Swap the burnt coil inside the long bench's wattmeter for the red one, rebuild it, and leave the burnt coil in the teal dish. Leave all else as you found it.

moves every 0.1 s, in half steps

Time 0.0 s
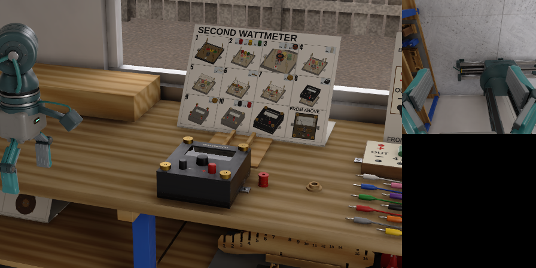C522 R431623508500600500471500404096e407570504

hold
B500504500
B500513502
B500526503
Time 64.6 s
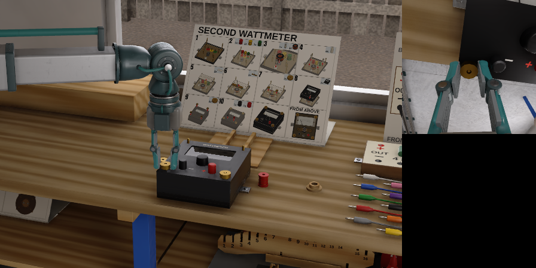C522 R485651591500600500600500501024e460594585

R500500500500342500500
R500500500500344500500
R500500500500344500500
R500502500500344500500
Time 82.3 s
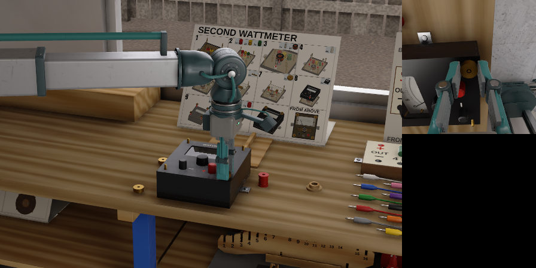C522 R517652580500600500479500402024e493594576

R501500499499342501500
R501500499499344501500
R501500499500344500500
R501500499500344500500
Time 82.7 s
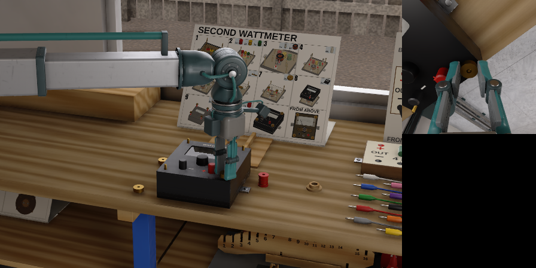C522 R517651580500600500563500423024e493594576

R501500499500344500500
R501500499500344500500
R501500499500342500500
R501500499500342500500
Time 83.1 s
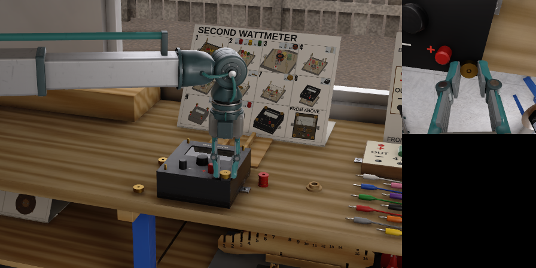C522 R517651580500600500600500501024e493594576

R501500499500342500500
R501500499500344500500
R501500499500344500500
R501500499500344500500
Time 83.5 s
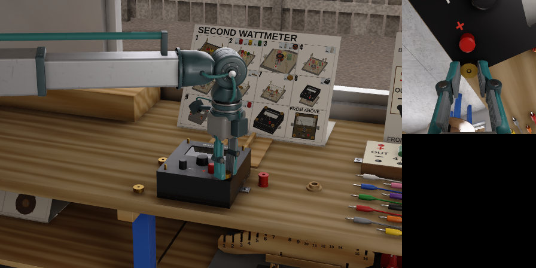C522 R517651580500600500570500572024e493594576

R501500499500368500510
R501502499500412500505
R500502500500482500500
R499500501500558500500
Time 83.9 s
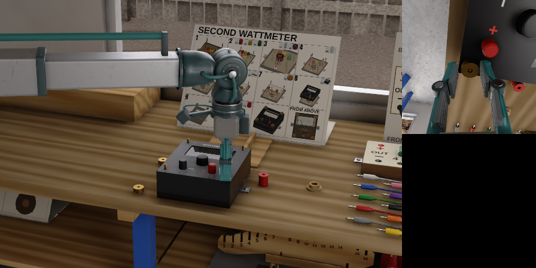C522 R518652580500600500508500600031e493594576

R499500501500614500500
R500500500500644500500
R500500500500654500500
R500500500500656500500
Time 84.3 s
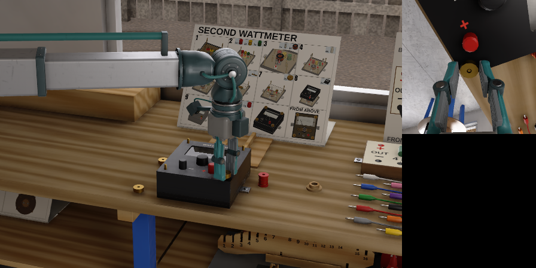C522 R518652580500600500563500577029e493594576

R500500500500656500500
R500500500500656500500
R500500500500656500500
R500500500500656500500
